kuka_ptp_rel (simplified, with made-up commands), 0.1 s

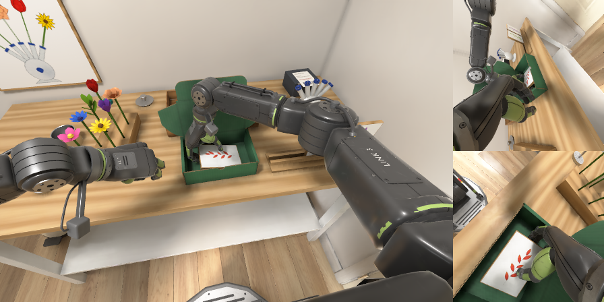R joints 76 12 -85 60 84 -76 -42, 542 -49 848, -1 -43 -90, 1 90 -43, 66, tips 15 9 124, 22 95 122, 6 84 126, -10 40 62, -22 40 57. L joints 80 59 -89 130 63 -47 -12, 418 118 950, 43 6 -90, -14 99 0, 10, tips 15 -34 125, 24 -60 126, 6 -59 125, -10 -40 66, -21 -39 60. Torso joints 420. Base. Camera 99 -14 1385, 63 -13 -77, -20 -98 0

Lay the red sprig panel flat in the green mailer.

R: PTP_REL {A1 -1.29, A2 1.26, A3 0.90, A4 0.51, A5 0.88, A6 2.04, A7 -1.53}
R: GRIP(60.9)
R: SET_index({index_x 0.1, index_y -1.9, index_z 0.0})
R: SET_little({little_x 0.8, little_y 0.1, little_z 1.1})
L: GRIP(10.5)
